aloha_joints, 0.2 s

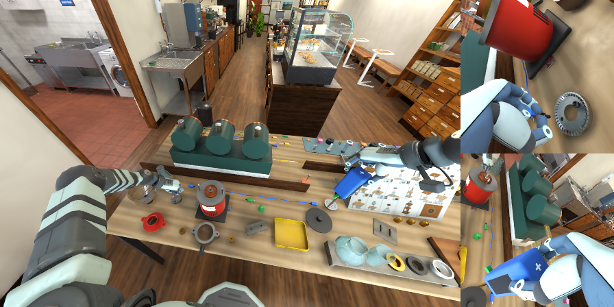R joints 170 50 11 108 28 -37 -76, 470 -299 1201, 0 -1 -100, 70 71 0, 35, tips 20 12 104, 19 61 105, 5 58 104, -8 32 49. L joints 91 45 14 64 -28 -34 -106, 515 367 840, 18 4 -98, -27 96 -2, 0, tips 14 -30 90, 16 -46 92, 6 -37 59, -9 -34 53. Torso joints 829. Base. Head 10 45. Camera 135 15 1565, 69 12 -71, 17 -98 0
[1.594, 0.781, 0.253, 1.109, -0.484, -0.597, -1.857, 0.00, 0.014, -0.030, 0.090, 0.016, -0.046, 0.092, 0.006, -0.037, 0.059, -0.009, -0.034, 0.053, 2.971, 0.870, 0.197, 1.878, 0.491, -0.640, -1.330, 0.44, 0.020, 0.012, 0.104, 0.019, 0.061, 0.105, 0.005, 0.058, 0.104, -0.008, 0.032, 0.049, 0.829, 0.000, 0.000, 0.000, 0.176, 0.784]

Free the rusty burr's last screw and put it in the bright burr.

[1.524, 0.776, 0.288, 1.046, -0.505, -0.606, -1.850, 0.00, 0.014, -0.031, 0.089, 0.016, -0.045, 0.091, 0.006, -0.037, 0.059, -0.009, -0.034, 0.053, 2.973, 0.869, 0.197, 1.878, 0.492, -0.642, -1.329, 0.25, 0.019, 0.043, 0.095, 0.018, 0.044, 0.100, 0.005, 0.046, 0.099, -0.009, 0.031, 0.049, 0.829, 0.000, 0.000, 0.000, 0.176, 0.784]
